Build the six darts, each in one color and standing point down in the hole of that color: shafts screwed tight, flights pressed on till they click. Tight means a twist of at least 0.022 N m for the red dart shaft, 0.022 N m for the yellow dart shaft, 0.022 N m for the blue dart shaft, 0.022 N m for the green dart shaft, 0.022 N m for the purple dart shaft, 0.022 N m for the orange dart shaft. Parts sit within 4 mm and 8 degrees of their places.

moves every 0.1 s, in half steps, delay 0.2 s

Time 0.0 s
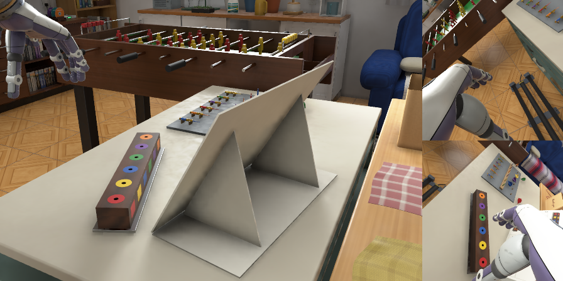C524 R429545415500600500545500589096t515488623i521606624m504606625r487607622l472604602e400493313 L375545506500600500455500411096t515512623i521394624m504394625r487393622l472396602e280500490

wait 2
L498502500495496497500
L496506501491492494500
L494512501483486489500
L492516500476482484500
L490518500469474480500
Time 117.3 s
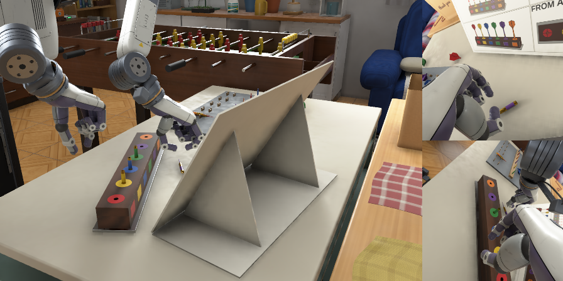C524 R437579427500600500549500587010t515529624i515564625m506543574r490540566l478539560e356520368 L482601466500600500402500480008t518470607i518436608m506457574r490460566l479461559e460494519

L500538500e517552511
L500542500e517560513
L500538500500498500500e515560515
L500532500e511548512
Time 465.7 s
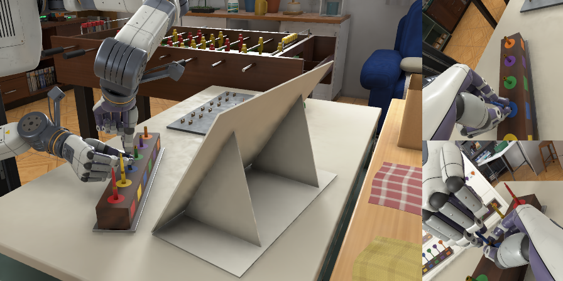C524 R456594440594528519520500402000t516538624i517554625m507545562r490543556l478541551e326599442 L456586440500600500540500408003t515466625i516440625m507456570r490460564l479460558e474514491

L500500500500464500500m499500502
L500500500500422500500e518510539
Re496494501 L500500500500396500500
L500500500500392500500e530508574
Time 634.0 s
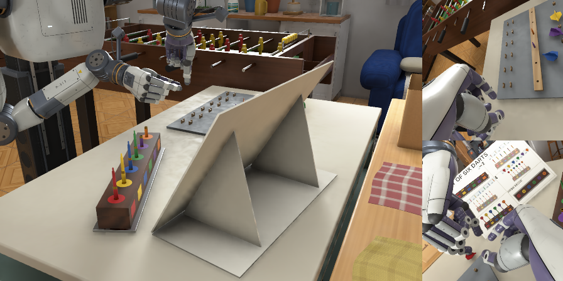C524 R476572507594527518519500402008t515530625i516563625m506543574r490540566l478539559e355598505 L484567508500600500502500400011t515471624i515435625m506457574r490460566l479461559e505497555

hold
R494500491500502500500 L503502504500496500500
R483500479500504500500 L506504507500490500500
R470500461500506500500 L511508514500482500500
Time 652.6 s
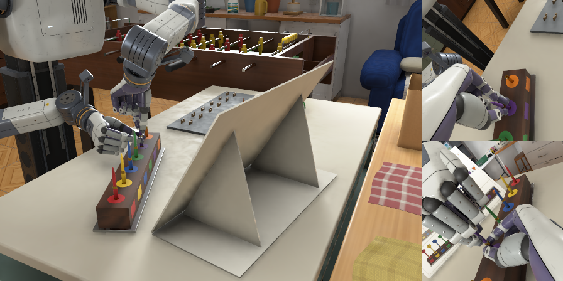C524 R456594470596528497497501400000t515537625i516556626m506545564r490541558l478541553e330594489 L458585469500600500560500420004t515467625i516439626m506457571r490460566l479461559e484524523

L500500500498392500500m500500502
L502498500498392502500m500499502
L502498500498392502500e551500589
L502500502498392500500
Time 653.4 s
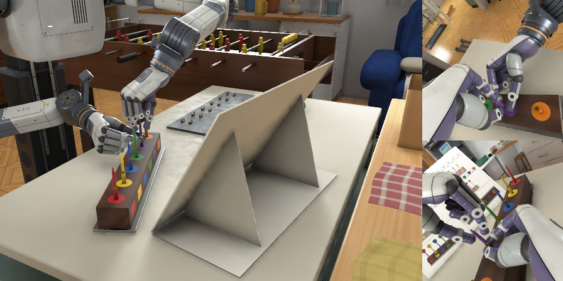C524 R456594470596527497497500400000t515537625i516555625m506545564r490542557l478541553e330594489 L458585469500600501582499557004t515467625i516439626m506456574r490460566l478461560e505525554

L500500502498436500500
L500500502500438500500
L498500502500438502500
L498500500500436500500
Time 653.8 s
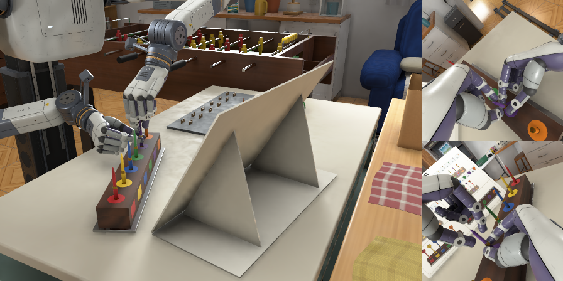C524 R456594470596527497497501400000t514537625i516555625m506545564r490542557l478541553e330595489 L458585469501600500545500589004t515467625i516440626m506456574r490460566l478461560e508513559

Rt501508498 L500500500500426500500
L500500498498410500500e490538473
L500500498498398500500
L500500498500392498500
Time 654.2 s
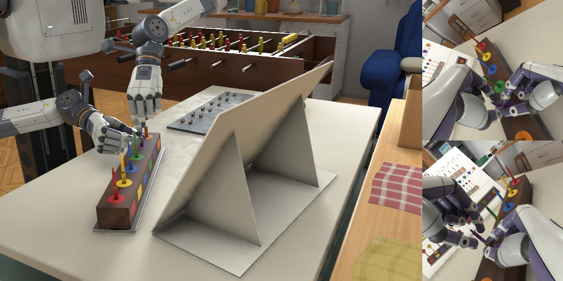C524 R456594470596528497497501400000t515537625i516555625m506545564r490542557l478541553e330595489 L458585470500600500497500600004t515467625i516440626m506456574r490460566l478461560e507515559

L500500500502390500500e458534417
L500500500502390500500
L500500500502392500500
L498502502502392500500e442512418
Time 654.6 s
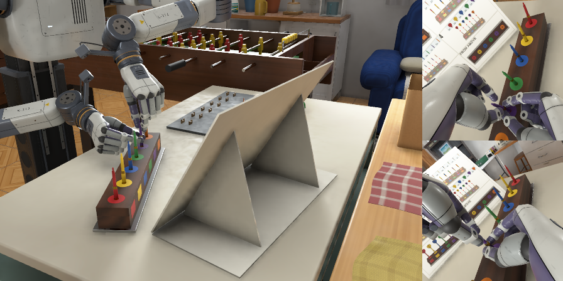C524 R456594470596528497496500400000t515537625i516555625m506545564r490542557l478541553e330594489 L458585470499600499429500570004t515467625i516440626m506456574r490460566l478461560e502523547

L496502503504390499500e439472415
L498498500504392497500e442478426
L498498500504418499500
L498500502502460500500
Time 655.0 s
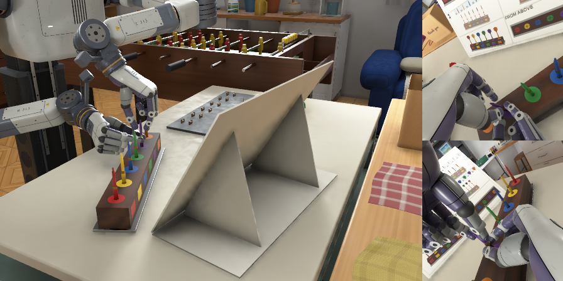C524 R456594470596528497496500400000t515537625i516555625m506545564r490542557l478541553e330594490 L458585470500600499400500501004t515467625i516440626m506456574r490460566l478461560e491524531

hold
hold
Lt500498500i500502500
Lt500494500i500505500
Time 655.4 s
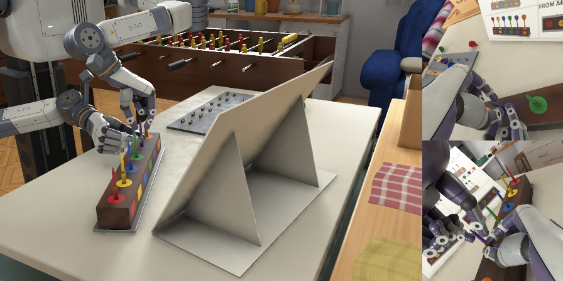C524 R456594470596528497497500400000t515537625i516555625m506545564r490542557l478541553e330594489 L458585470500600499404500474004t515467625i516440626m506456574r490460566l478461560e486526525

Li500505500
Lt500494500i501506500
Lt500499500i501506500
Lt500497499i500503499
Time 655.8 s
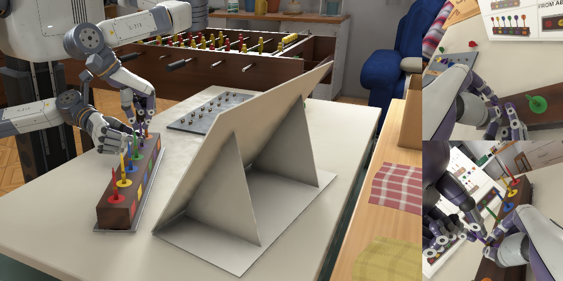C524 R456594470596527497497501400000t515537625i516555625m506545564r490542557l478541553e330594489 L458585470500600499403500474000t515463625i516443626m506456574r490460566l478461560e486526525

Lt501492497i501507497m500500498r500500498l501500499
L500502498500526500500t501487496i501509496m500500497r500500497l501500497e509472504
L502500500500568500500t501488496e526440519
L502500502500598500500i502510496m500500497r500500497l501500497
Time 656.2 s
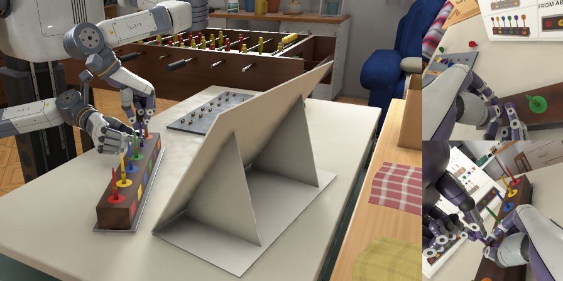C524 R456594470596527497497501400000t515537625i516555625m506545564r490542557l478541553e330594489 L458585470500600499403500475000t515462625i516445626m506456573r490460565l479461559e486526525

L502500502500606500500m500500497r500500497l501499497
L502500500500608500500m500500497
L502500500500608500500m500500497r500500497l500500498
L500500500500608500500m500500497l500500498e547472580
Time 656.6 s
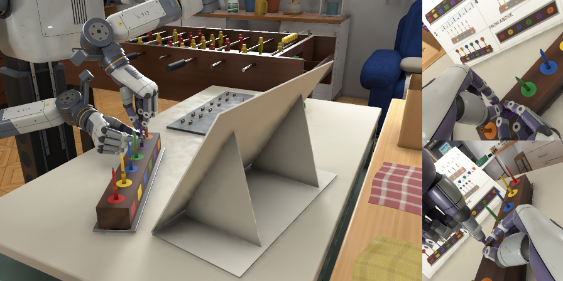C524 R456594470596527497497500400000t515537625i516555625m506545564r490542557l478541553e330595489 L458585470500600500409500541000t515461624i517446625m506456570r490460562l479460555e493515532

L502500500500608500500m500500497r500499497l500500498
L502500500500608500500e534470575
L502500500500610502500m500500497r500499498l500499498e520454555
L502500498498592502500
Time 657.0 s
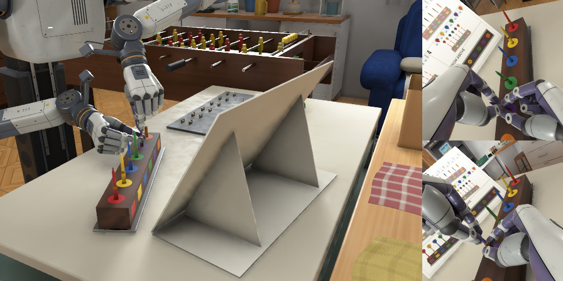C524 R456594470596527497497500400000t515537625i516555625m506545564r490542557l478541553e330595489 L458585470501600500454500589000t515461624i517446625m506456567r490460559l479460553e503509547

L502498498498568502500m500499498r500499498
L502500498498548502500
L502500498500542502500e485452485
L502500498500542500500m500500499r499499499l500499500
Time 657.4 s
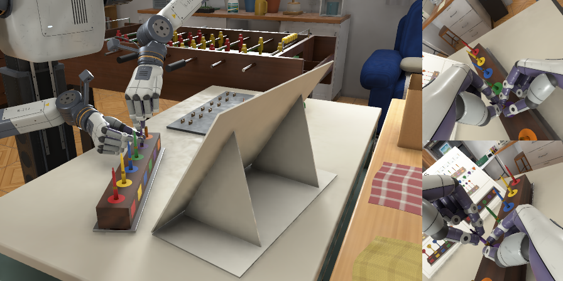C524 R456594470596527497497500400000t515537625i516555625m506545564r490542557l478541553e330594489 L458585470501600500522500598000t515461624i517445625m506455564r490458557l478459551e505500555

L501498496498544498500e505518503
L499500496498548500500e526582527
L502500500500550502500e526608529
L502500500500550502500e516600517
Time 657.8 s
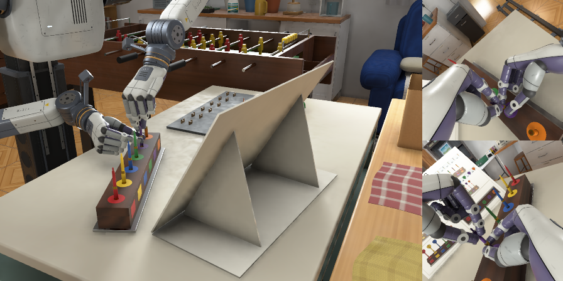C524 R456594470596527497497501400000t515537625i516556625m506545564r490542557l478541553e330594490 L458585469501600500547500588000t515461624i517446625m506455563r490458556l478458551e503495553

L498500498500560500500e500604500
L498500498500580498500e487594478
L500500500500600500500
L500500500500606500500
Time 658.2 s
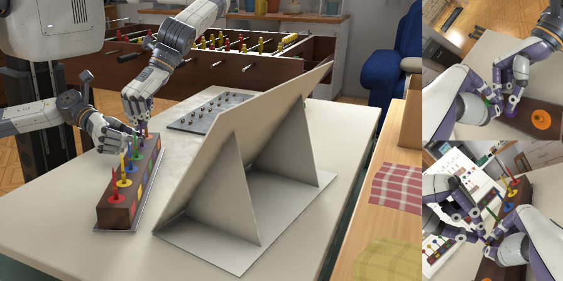C524 R456594470596528497496501400000t515537625i516556626m506545564r490542557l478541553e330594490 L458585469500600500580500559000t516461625i517446625m507455563r490457556l478458551e507516556

R500500500 L498500498502610500500e454512414
L498500498502610500500
L498498500502608498500
L498500500502608498500e438486419
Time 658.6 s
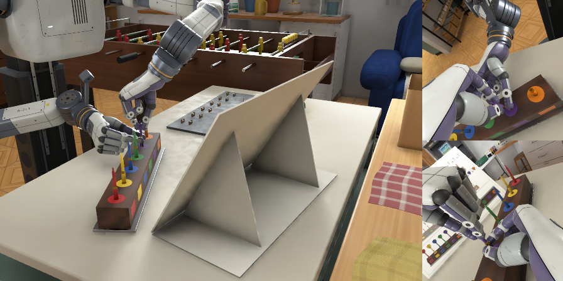C524 R456594470596528497496500400000t515538625i516556626m506545564r490542557l478541553e330595490 L458585469500600499599500488000t516461624i517446625m507455563r490457556l478458551e500526543

L500500500502610498500
L500498500502610498500
L500498502502608498500e448480447
L500500502501608496500
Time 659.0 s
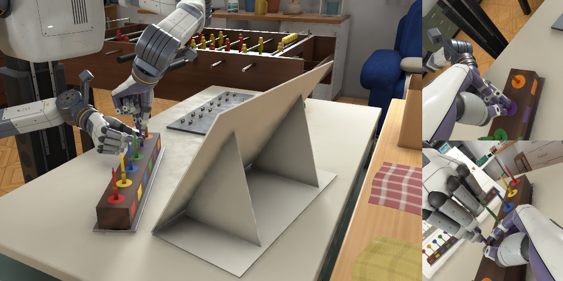C524 R456594470596527497496501400000t515538625i516556626m506545564r490542557l478541553e330594490 L458585469499600499563500422000t516461624i517446625m507455563r490457556l478458551e488524527

L500500502501592496500e473494477
L500498500502554498500
hold
hold
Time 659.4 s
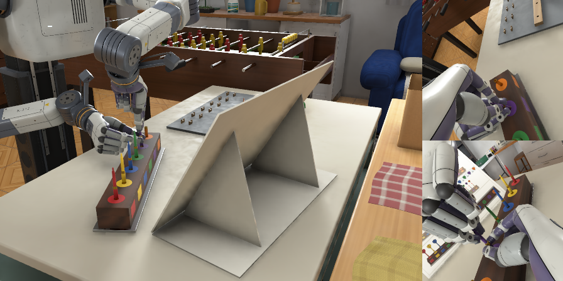C524 R456594470596527497497501400000t515537625i516556625m506545564r490542557l478541553e330594490 L457585470499600500500500400000t515461624i517446625m507455563r490457556l478458551e480522519

hold
Lt501493498i500506498
Lt500499500i500501500
Lt500502500i500498500
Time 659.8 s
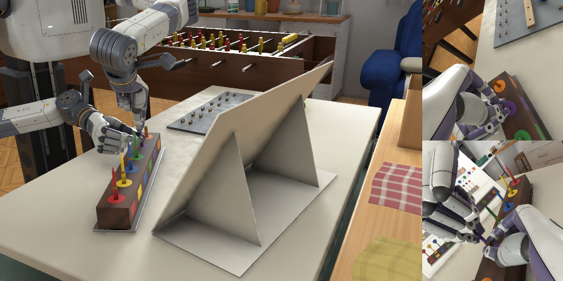C524 R456594470596527497497500400000t515537625i516556625m506545564r490542557l478541553e330595490 L458585470500600500497500400000t515461624i517446625m507455563r490457556l478458551e479522518

Lt500504500i500496500
L500500500t500504500i500496500
Li500497500
Lt500502500m500501504r500500503l501502502
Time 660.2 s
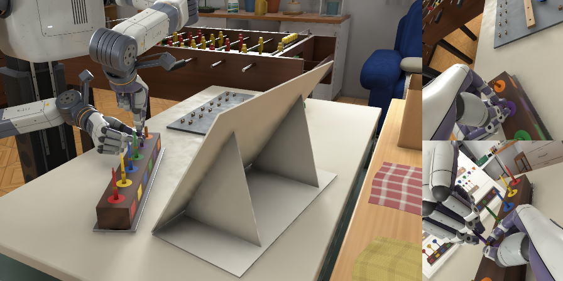C524 R456594470596528497497500400000t515537625i516556625m506545564r490542557l478541553e330595490 L458585470500600500497500400000t515464625i516443625m507455563r490457556l478458551e479522518

Li499499500r500501504l501502503
Li499499500m500501508r500502507l501502505
Rt499508497 Lm500500505
L500500500500484500500r500500504
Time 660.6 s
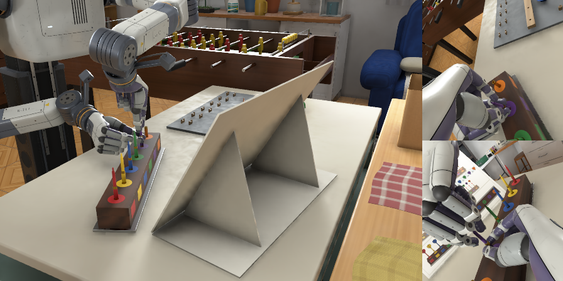C524 R456594470596528497497500400000t515537625i516556625m506545564r490542557l478541553e330595490 L458585470500600500497500400003t515466625i516440626m507456566r490458559l479460553e479522518

L500500500500444500500m500500502r500500502l500500502
L502500500498410500500m500500502r500500502
L502502500498394500500r500500502l500500502
L502502500500394500500m500500502r500500502e547518551
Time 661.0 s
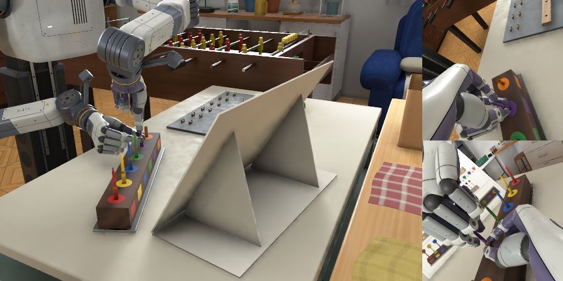C524 R456594470596527497497501400000t515537625i516556625m506545564r490542557l478541553e330595490 L457585470500600500522500403004t515466625i516440625m507456571r490459564l478461557e480524519

L500500498500392502500m500500502l501500502
L502498498500392502500r500501501
L502500500498390502500e560518584
L502500502498392500500
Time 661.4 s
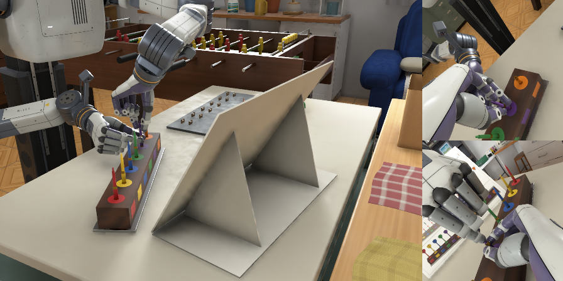C524 R456594470596527497497501400000t515537625i516556625m506545564r490542557l478541553e330595489 L458585469501600500583500445003t515466625i516440625m507456573r490459566l479461559e489528529

L502498500498392500500
L500500500498394500500e545498587
L500500500498394500500
L500500502498400500500e533472569
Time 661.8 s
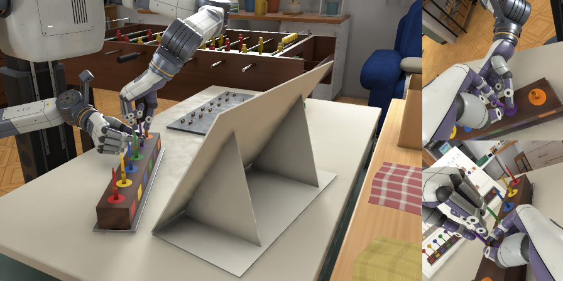C524 R456594470596527497497500400000t515537625i516556625m506545564r490542557l478541553e330594489 L458585469501600500600499509004t515466625i516440625m507456574r490460566l479461560e500531546

L498500502496410501500
L498498500496418501500
L498498500498422502500e510488527
L500500502500424502500
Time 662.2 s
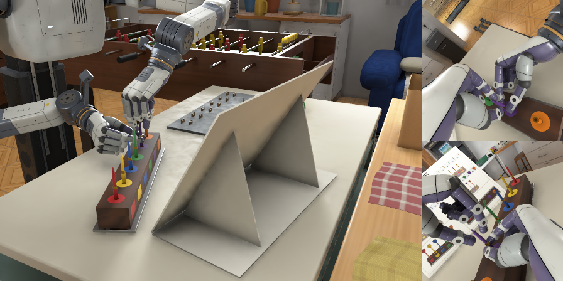C524 R456594470596527497497500400000t515537625i516556625m506545564r490542557l478541553e330595489 L458585469501600500564500576004t515466625i516440625m507456574r490460566l479461560e507526560

L500502500500422500500
L500502500500416500500
L498500498500406500500
L500498498500398500500
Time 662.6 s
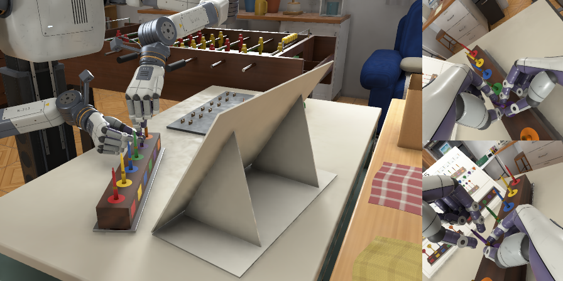C524 R456594470596527497497500400000t515537625i516556625m506545564r490542557l478541553e330594490 L458585470500600500514500599004t515466625i516440625m507456574r490460566l479461560e508526563

L500498500500394498500
L500500500500390498500e457536419
L500502500502390498500
L498502500502392500500e444514409
